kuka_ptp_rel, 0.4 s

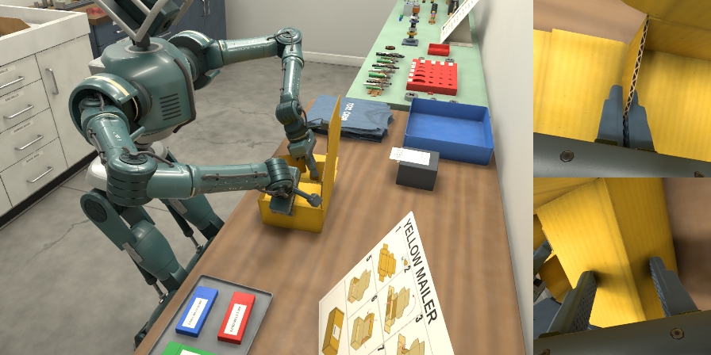R joints 92 47 -104 95 124 -51 31, 486 -105 83, -1 64 -77, 1 -77 -64, 54. L joints 99 34 -118 112 61 -64 90, 490 131 34, 43 2 -90, 4 -100 0, 2. Torso joints 315. Base. Camera 737 -983 746, -29 79 -54, 94 34 0

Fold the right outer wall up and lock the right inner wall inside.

R: PTP_REL {A1 4.00, A2 -9.39, A3 -4.18, A4 -6.31, A5 -7.06, A6 -5.94, A7 4.53}
R: GRIP(49.9)
L: PTP_REL {A1 -0.14, A2 -0.14, A3 -0.08, A4 -0.15, A5 -0.57, A6 -0.44, A7 0.84}
L: GRIP(0.0)
